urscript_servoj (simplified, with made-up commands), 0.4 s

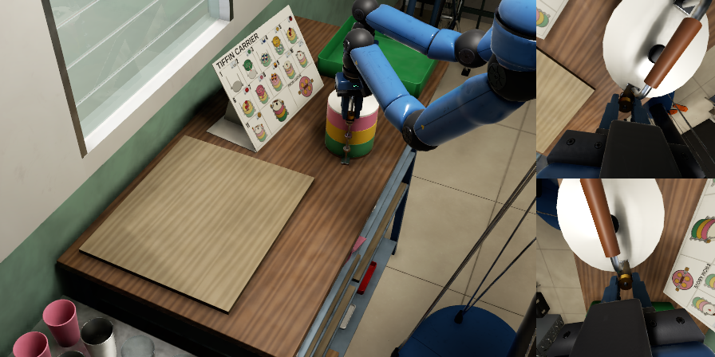R joints -7 42 56 0 -98 -112, 663 -140 1034, 0 0 -100, 87 49 0, 24. L joints -23 30 76 0 -107 -19, 569 12 1034, 0 1 -100, -66 -75 0, 25. Torso joints 833. Base. Camera -257 1217 2122, 50 -53 -68, -72 -69 0
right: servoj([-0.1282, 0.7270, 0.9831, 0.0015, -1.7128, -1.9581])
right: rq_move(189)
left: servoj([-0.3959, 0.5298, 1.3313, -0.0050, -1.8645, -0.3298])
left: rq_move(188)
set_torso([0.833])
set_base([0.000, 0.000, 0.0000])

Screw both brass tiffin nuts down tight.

right: servoj([-0.1290, 0.7245, 0.9873, 0.0025, -1.7139, -1.6477])
right: rq_move(254)
left: servoj([-0.3955, 0.5292, 1.3321, -0.0053, -1.8648, -0.3270])
left: rq_move(255)
set_base([0.000, 0.000, -0.0003])
